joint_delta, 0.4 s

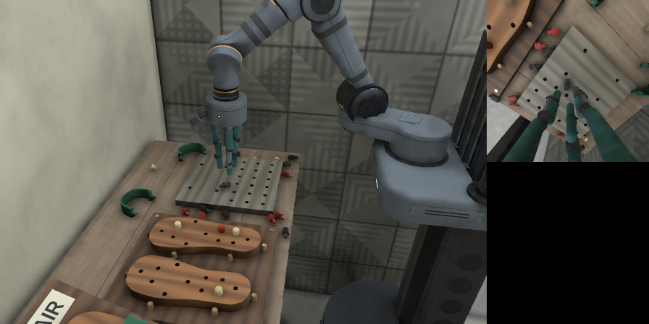R joints 22 -41 23 105 -16 60 102, 536 57 73, 0 0 -100, 99 -15 0, 30. Torso joints 694. Camera 340 926 648, 15 -83 -54, -98 -17 0

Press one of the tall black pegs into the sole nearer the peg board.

R509482509520509468734500
